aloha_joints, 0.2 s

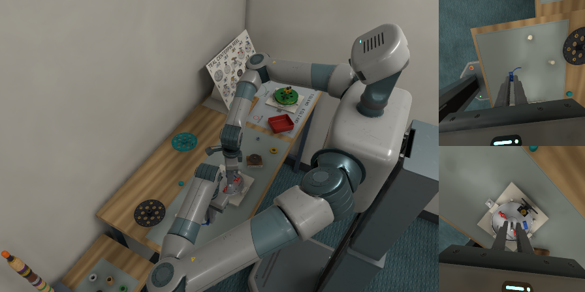R joints 79 13 -106 112 -108 77 70, 450 22 52, 1 0 -100, 55 -84 0, 22. L joints 61 54 -82 134 67 -91 -11, 416 244 90, 0 0 -100, 100 0 0, 10. Torso joints 834. Base. Camera 85 754 1139, 33 -59 -73, -87 -49 -1
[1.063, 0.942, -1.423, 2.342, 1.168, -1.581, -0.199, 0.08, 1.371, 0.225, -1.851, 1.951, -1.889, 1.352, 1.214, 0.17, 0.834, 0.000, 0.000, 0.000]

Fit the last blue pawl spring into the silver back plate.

[1.064, 0.942, -1.423, 2.342, 1.168, -1.581, -0.199, 0.00, 1.399, 0.229, -1.829, 1.977, -1.855, 1.373, 1.224, 0.17, 0.835, 0.000, 0.000, 0.000]
